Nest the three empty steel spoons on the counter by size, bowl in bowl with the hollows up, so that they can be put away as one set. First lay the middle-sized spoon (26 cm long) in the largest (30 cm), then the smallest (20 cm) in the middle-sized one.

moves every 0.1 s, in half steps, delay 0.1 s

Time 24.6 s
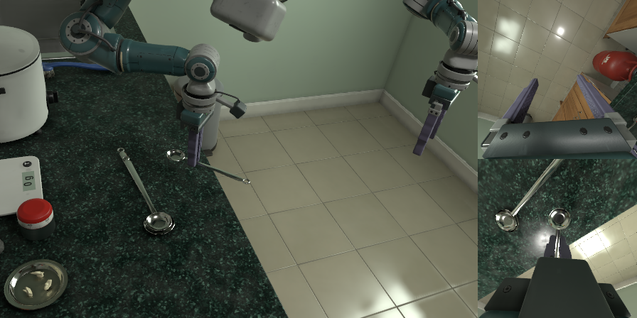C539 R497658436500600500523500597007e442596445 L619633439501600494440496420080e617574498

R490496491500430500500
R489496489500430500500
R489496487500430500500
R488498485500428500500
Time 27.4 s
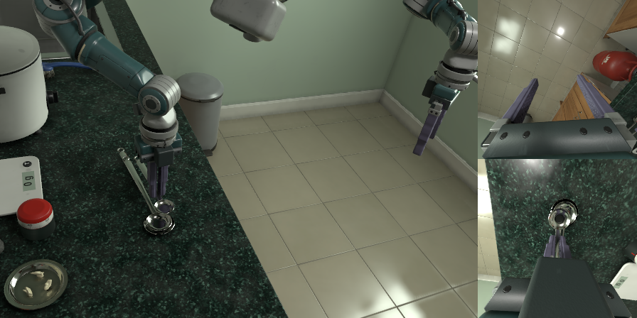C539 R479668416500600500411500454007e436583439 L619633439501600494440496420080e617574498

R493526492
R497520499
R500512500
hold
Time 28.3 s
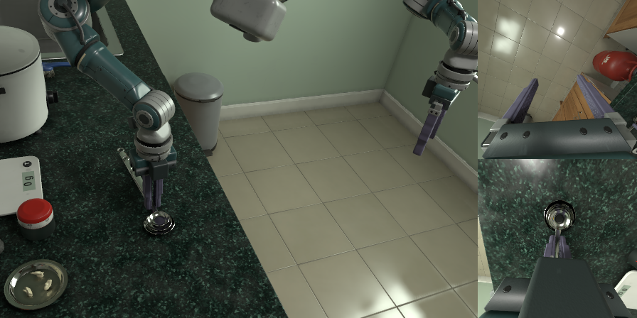C539 R478672415500600501411500454007e437584439 L619633439501600494440496420080e617574498

R500500500
hold
hold
R500492500
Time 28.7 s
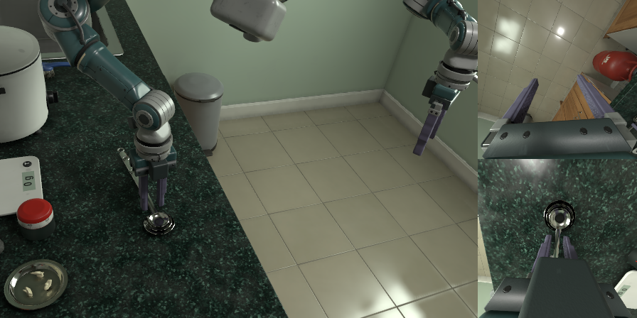C539 R478672415500600500411500454023e437584439 L619633439501600494440496420080e617574498

R500478500
R499456498500500500508
R499434498
R500422500500500500520
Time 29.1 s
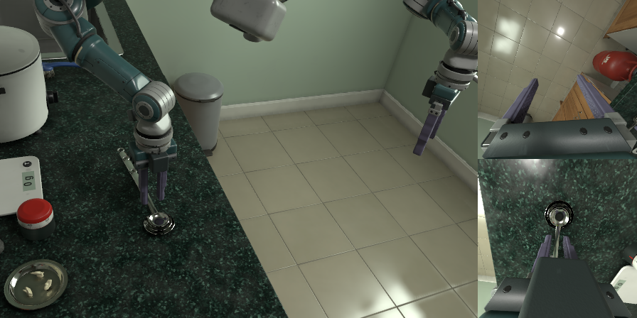C539 R478664414500600500411500454023e434580439 L619633439501600494440496420080e617574498

R501420502
R501430502500500500520
R500450500
R500472500
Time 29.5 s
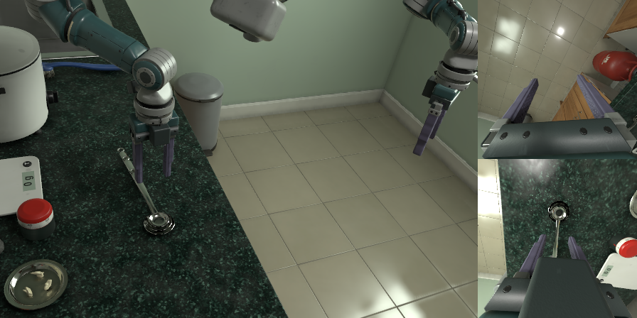C539 R478650415500600499412500453047e431574439 L619633439501600494440496420080e617574498

hold
hold
hold
hold
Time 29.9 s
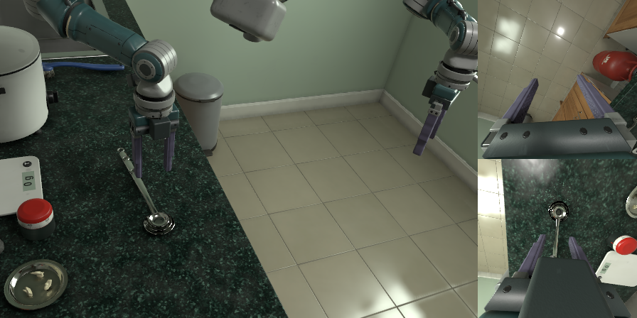C539 R478648415500600500411500453047e430574439 L619633439501600494440496420080e617574498

hold
hold
hold
hold
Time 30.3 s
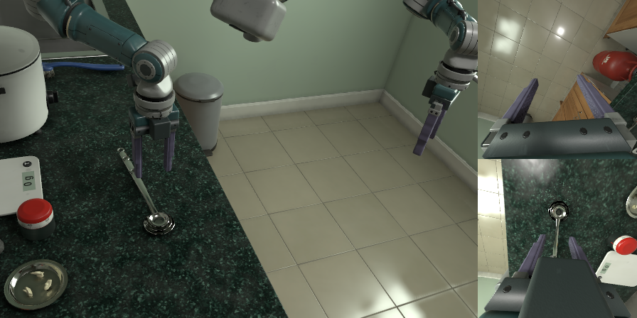C539 R478648415500600500411500453047e430574439 L619633439501600494440496420080e617574498

hold
hold
hold
hold
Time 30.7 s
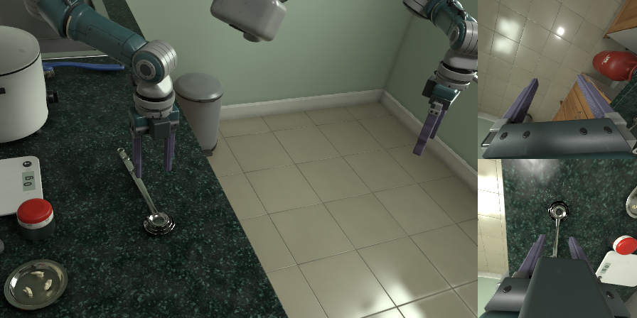C539 R478648415500600500411500453047e430574439 L619633439501600494440496420080e617574498

done
